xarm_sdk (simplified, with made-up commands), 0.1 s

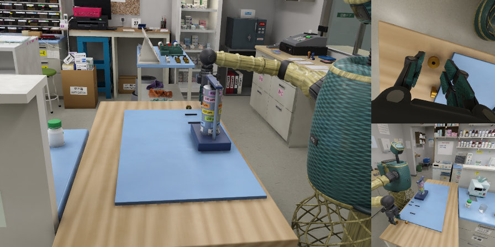R 539 -622 50, 1 -1 -100, -9 100 -1, 46. Base. Camera 707 1055 581, -4 -93 -37, -100 3 4
arm.set_servo_cartesian([539.3, -621.6, 50.1, -179.4, 0.3, -174.6])
arm.set_gripper_position(347)
base.move(0.0, 0.0, 0.0)

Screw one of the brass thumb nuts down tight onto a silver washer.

arm.set_servo_cartesian([538.1, -620.9, 33.1, -179.6, 0.3, -174.4])
arm.set_gripper_position(348)
